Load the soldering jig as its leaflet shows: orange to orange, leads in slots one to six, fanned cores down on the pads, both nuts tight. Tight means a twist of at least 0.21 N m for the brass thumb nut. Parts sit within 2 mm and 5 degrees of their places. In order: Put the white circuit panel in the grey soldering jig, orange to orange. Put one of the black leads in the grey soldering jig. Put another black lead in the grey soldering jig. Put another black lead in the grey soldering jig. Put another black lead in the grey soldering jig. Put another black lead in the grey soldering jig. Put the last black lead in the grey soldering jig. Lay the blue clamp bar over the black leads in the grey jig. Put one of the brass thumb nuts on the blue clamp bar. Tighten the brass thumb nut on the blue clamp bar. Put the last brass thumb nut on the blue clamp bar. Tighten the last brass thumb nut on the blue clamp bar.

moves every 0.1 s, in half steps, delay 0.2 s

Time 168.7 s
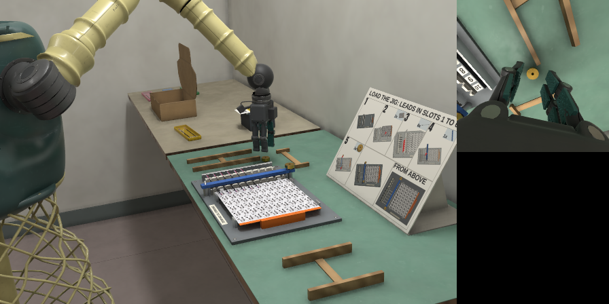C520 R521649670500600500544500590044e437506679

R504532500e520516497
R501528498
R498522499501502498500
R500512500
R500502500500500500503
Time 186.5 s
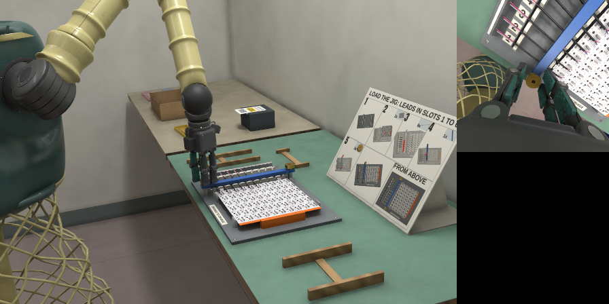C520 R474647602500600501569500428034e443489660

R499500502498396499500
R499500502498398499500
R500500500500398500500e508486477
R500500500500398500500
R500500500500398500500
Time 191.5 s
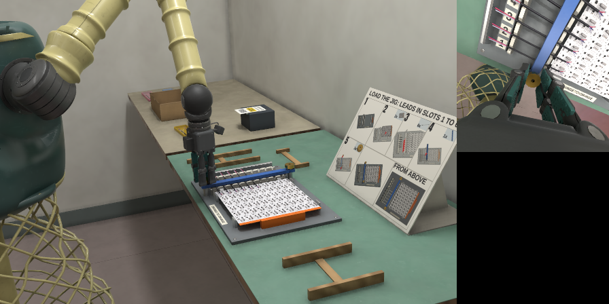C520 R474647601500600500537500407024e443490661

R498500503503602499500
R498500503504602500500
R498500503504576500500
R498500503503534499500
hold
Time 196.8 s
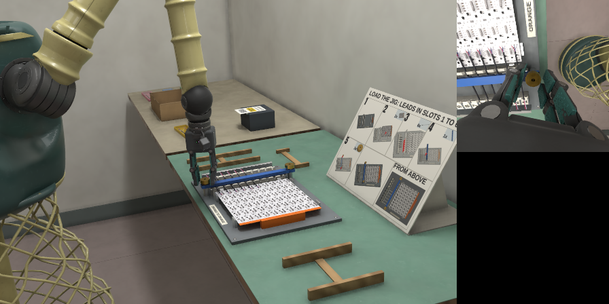C520 R474648602500600500400500508034e454472617

R499500502500614500500e479526594
R499500502500612500500
R499500502502610501500
R499500502500608500500e488522558
R499500502500608500500
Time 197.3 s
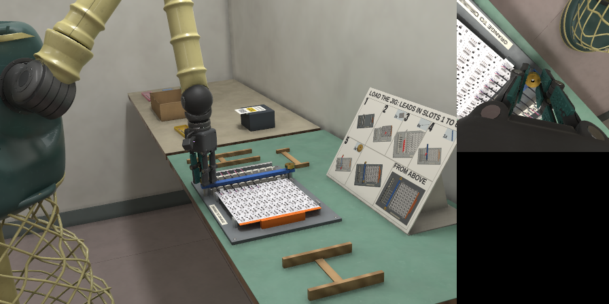C520 R474647601500600501434500576024e449477635

R499500502502606501500
R499500502502604501500
R499500502502604501500
R499500502502602501500
R498500503502602501500
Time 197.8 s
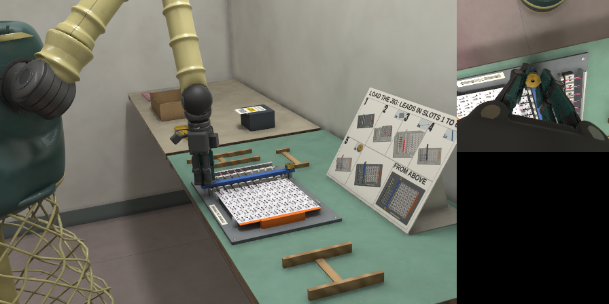C520 R474647601501600500528499596024e447482648

R498500503502602501500
R498500503502602501500
R498500503502602501500
R498500503503602499500
R498500503503602499500
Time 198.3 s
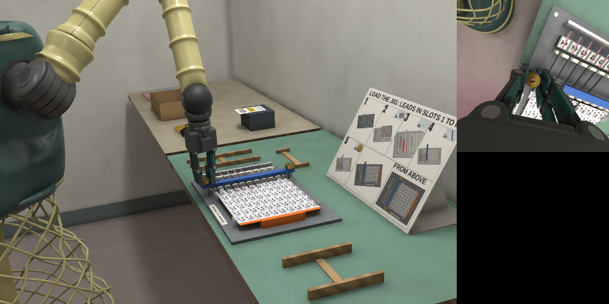C520 R474648601500600500595500533024e444487656

R498500503503602499500
R498500503502602501500
R498500503502598501500
R498500503503574499500
R498500503503548499500
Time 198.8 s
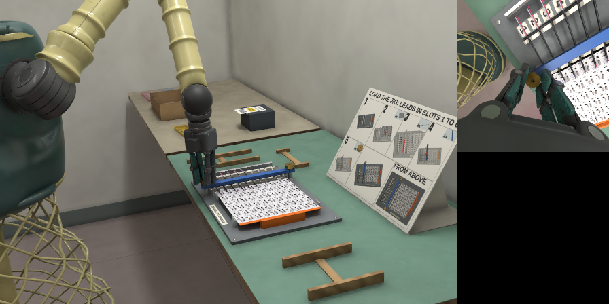C520 R474648601500600500581500442024e443489660

R498500503502536501500
R498500503502534501500
R498500503502534501500
R498500503502534501500
R498500503502542501500
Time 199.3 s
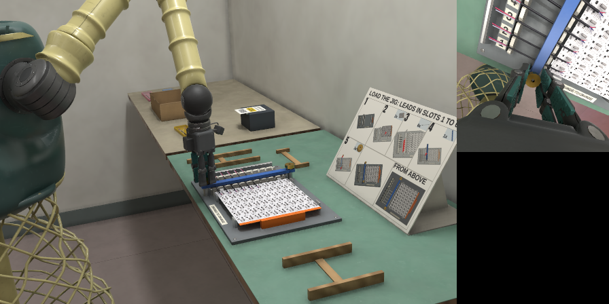C520 R474648601501600500543500410024e443490661

R498500503502566501500
R498500503502590501500
R498500503503600499500
R498500503504600500500
R498500503504576500500
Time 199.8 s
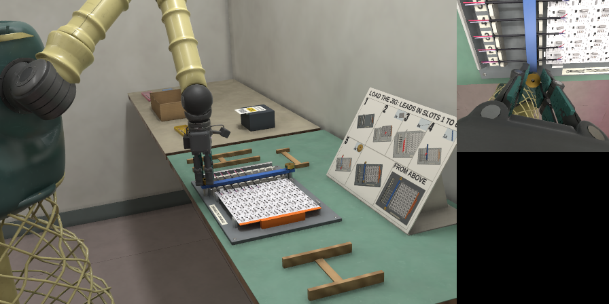C520 R474648601500600499489499401024e442492664

R498500503502534501500
R498500503502508501500
hold
R500500500500500500500
hold
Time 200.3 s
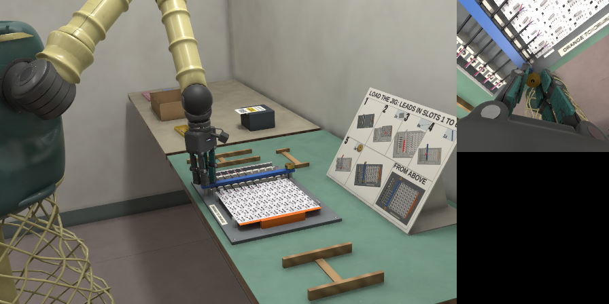C520 R474648601500600500440500420024e442493665

hold
hold
hold
R500500500500500500500
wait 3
R499500502502466501514
R499500502502434501510
R499500502500420500500
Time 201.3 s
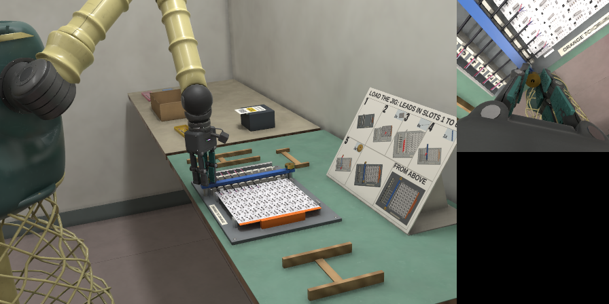C520 R474648601500600500442500418024e442493664

R499498502501412498500
R499498502500402500500
R500500500498400499500
R500500500498398499500
R498498499498398499500
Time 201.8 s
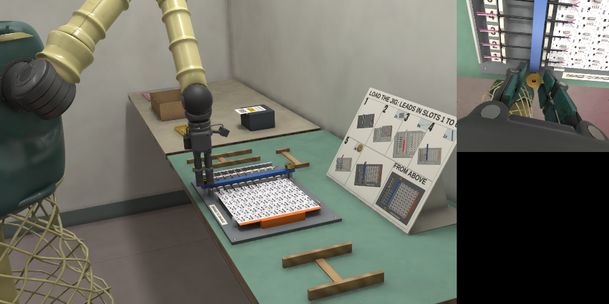C520 R474648601500600501521501402034e443491662

R498498499500398500500
R500500500500398500500
R500500500500398500500
R499500502498398499500
R499500502499398497500
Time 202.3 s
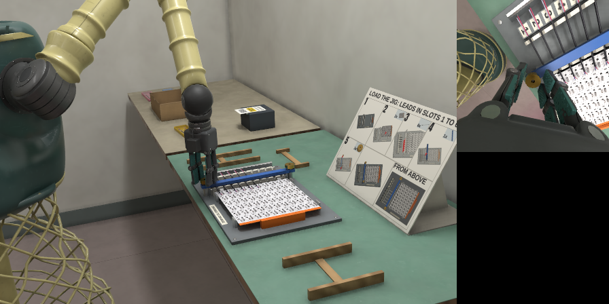C520 R474648601500600501592500460034e443490660

R500500500500398500500e506488481
R500500500500398500500
R500498500500398500500
R498498499498398499500
R498498499498398499500
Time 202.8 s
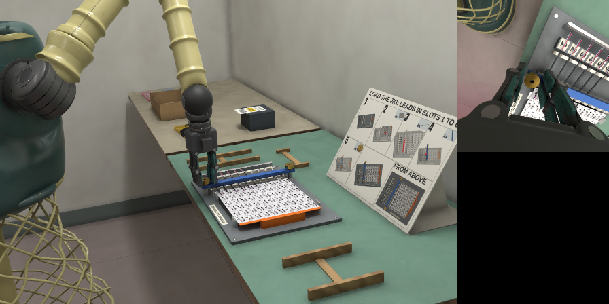C520 R474648602500600501586500552034e444487656

R500500500500398500500
R500500500500398500500
R499500502500398500500
R497500501500400500500
R500498500499398497500
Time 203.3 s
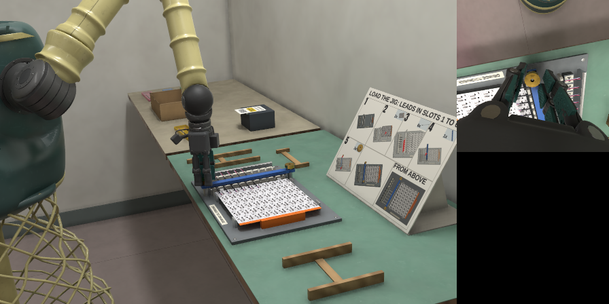C520 R474648601500600500507500600034e446484651

R500498500501398498500
R498500499500396500500
R500500500498394499500
R500500500498394499500
R498500499500398500500e513480448
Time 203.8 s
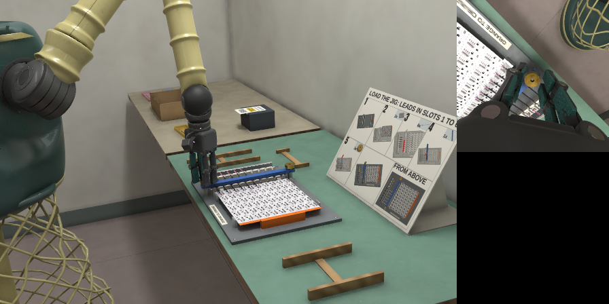C520 R474648601500600501416500555034e448479641

R500498500500434500500
R500500500500476500500
hold
R499498502500500500500
hold
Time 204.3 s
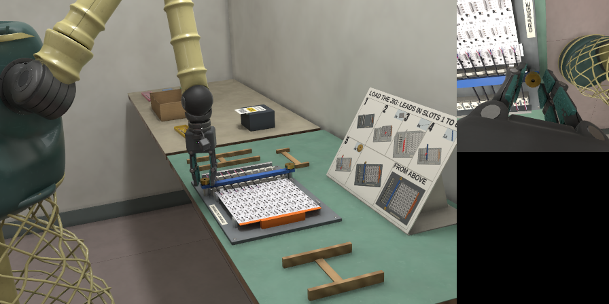C520 R474648601500600501400500508034e450477634

R500500500500506500480
R499500502500542500500
R499500502500582500500e491516545
R499500502500602500500
R499500502500606500500
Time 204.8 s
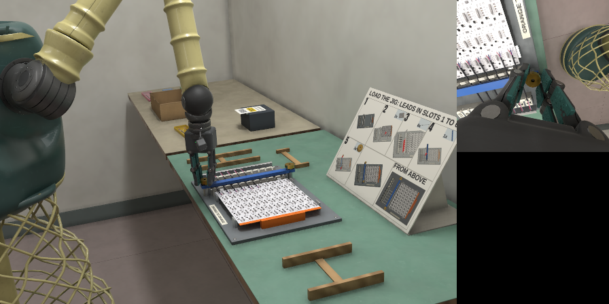C520 R474648601500600501404500529025e449478636

R499500502500606500500
R499500502502604501500
R499500502502604501500
R499500502502604501500e494512522
R498500503502604501500
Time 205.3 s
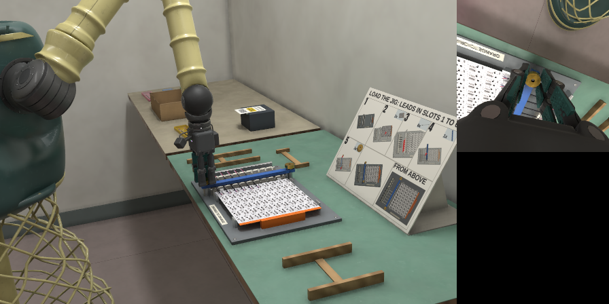C520 R474648601500600500471500596025e447483648

R498500503502604501500
R498500503502604501500
R498500503502588501500e501504507
R498500503503562499500
R498500503503542499500
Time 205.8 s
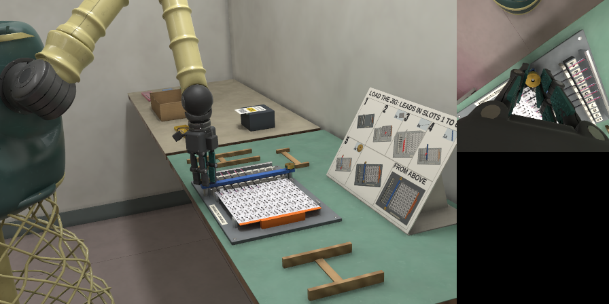C520 R474648601500600500561500579025e445487655

R498500503502534501500
R498500503502534501500
R498500503503534499500
R498500503503532499500
R498500503503548499500
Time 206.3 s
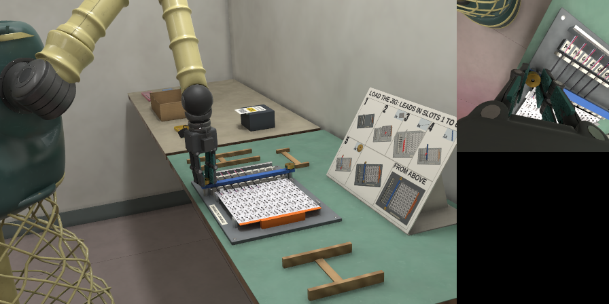C520 R474648601500600500587500549024e444487657

R498500503503578499500
R498500503503596499500
R498500503503604499500
R500500504503604499500
R500500504503604499500
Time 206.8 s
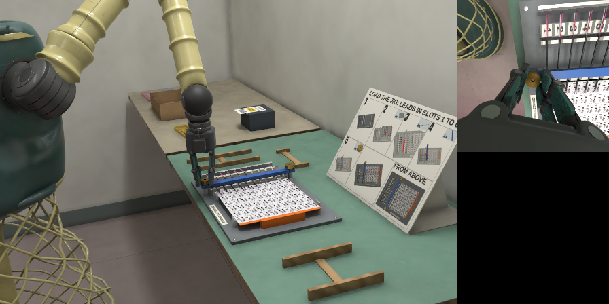C520 R474648601500600500599500486024e444489659

R500500504503602499500
R500500504503604499500
R500500504503606499500
R500500504503604499500
R500500504503604499500
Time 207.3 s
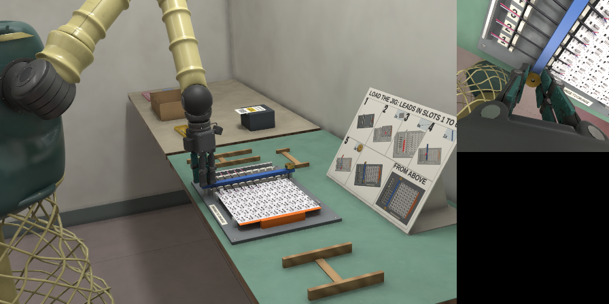C520 R474648601500600500544500410024e443490661

R500500504503604499500
R501500503503604499500e499506506
R501500503503604499500
R501500503503574499500
R501500503503532499500
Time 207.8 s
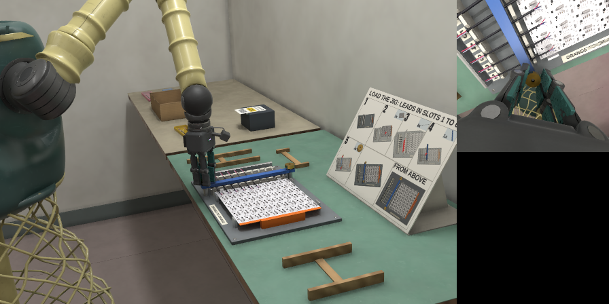C520 R474648601500600500451500413024e442492664

R500500500500496500500
hold
hold
hold
hold
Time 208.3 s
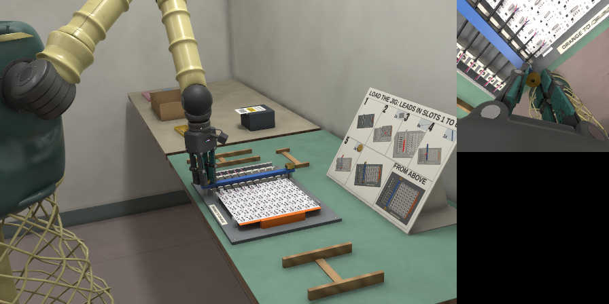C520 R474648601500600500435500424024e442492664

R500500500500498500514
R500500500500498500510
hold
hold
hold
hold
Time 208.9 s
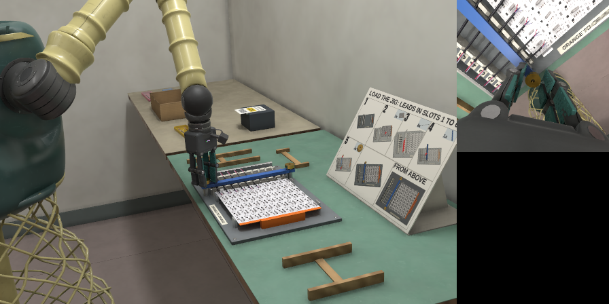C520 R474648601500600500436500423035e442492664

R500498500500458500500
R500498500500416500500
R498500499498402499500
R497500501497400501500
R499500502499398502500
R500498500500400500500
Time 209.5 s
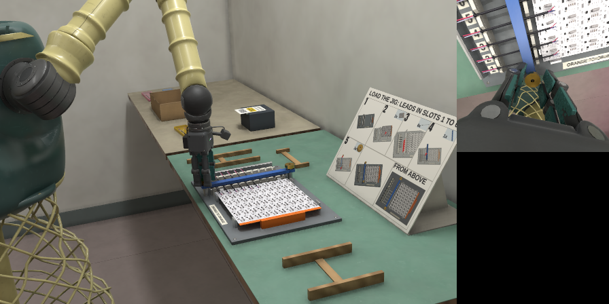C520 R474648601501600500488500401035e442492663

R500500500500410500500e503490486
R500500500500446500500
R500500500500480500500
hold
hold
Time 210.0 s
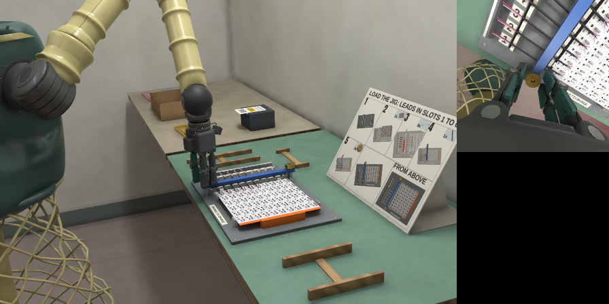C520 R474648601500600500557500418035e443490661

R498498499500502500479
hold
R499500502
hold
hold
hold
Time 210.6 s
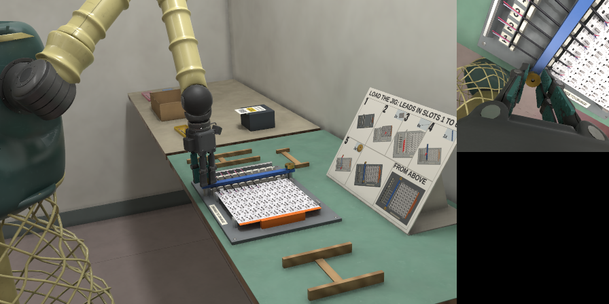C520 R474648601500600500556500417025e443490661

R499500502500528500500
R499500502500556500500
R499500502500568500500
R499500502500566500500
R500500500500544500500
hold
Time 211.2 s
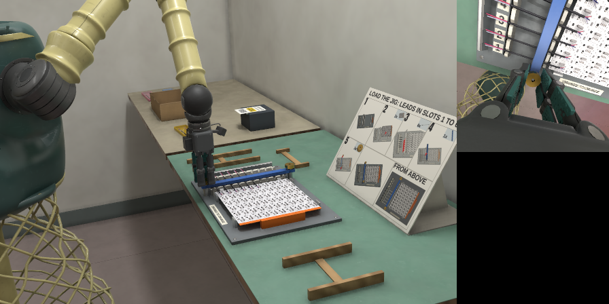C520 R474648601500600499527499404025e443491662

hold
hold
R499500502500524500500
R499500502501542498500
R499500502501532498500
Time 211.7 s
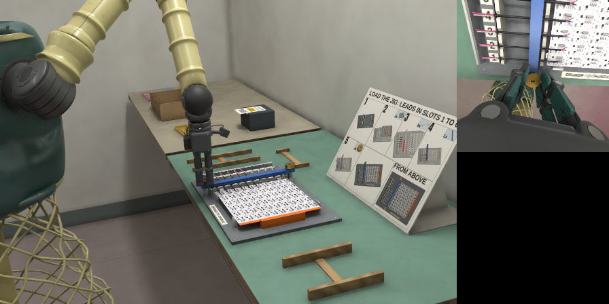C520 R474648601500600499509499400024e442492663

R497500501500514500500
hold
hold
R499500502500504500514
R499500502500504500512
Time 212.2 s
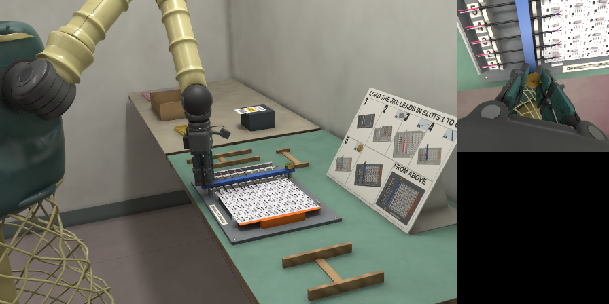C520 R474648601501600499490499401024e442492664

hold
hold
hold
R498494499
R498488499500500500504
R500476500
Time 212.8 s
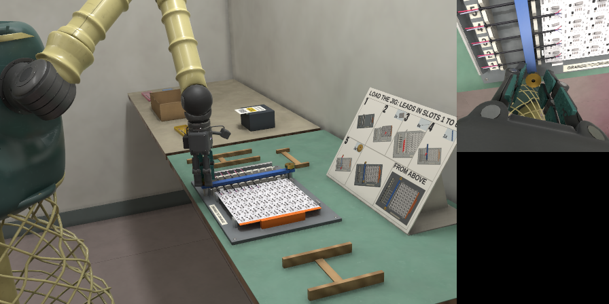C520 R474648601500600499488499401036e442492664

R500462500
R500442500500498500500
R503424502500490500509
R513420505500466500500e433454497
R525426509499440502508e445454483
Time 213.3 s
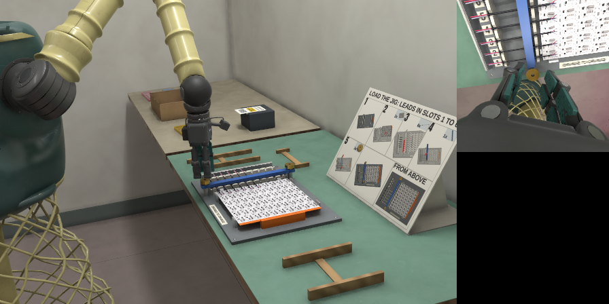C520 R474639601501600500489500401040e434487664

R531442510499426502500e462458474
R531458510499428502500e478464469
R525470509500444500503e488472473
R515480506500462500500e492482482
R507490504500480500500
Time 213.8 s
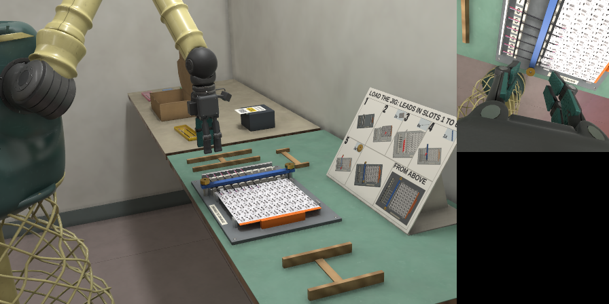C520 R480622603500600500539500408057e421475659

hold
hold
hold
hold
hold
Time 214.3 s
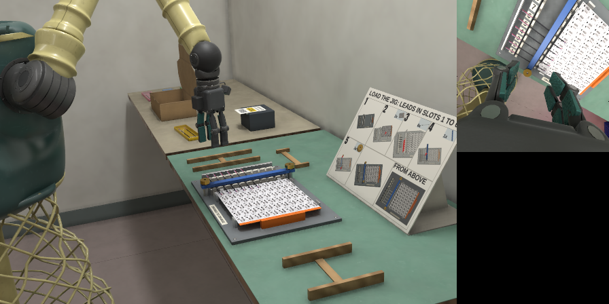C520 R483619604500600500555500416060e420473657

hold
hold
hold
hold
hold
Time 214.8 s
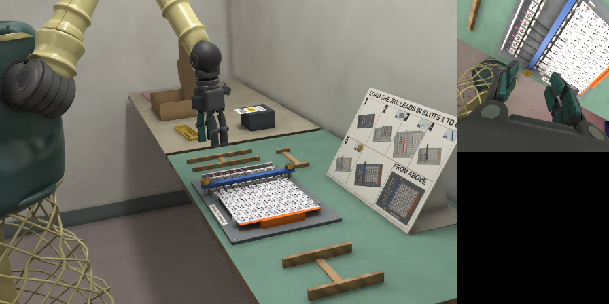C520 R482619604500600500555500416060e420473657

done
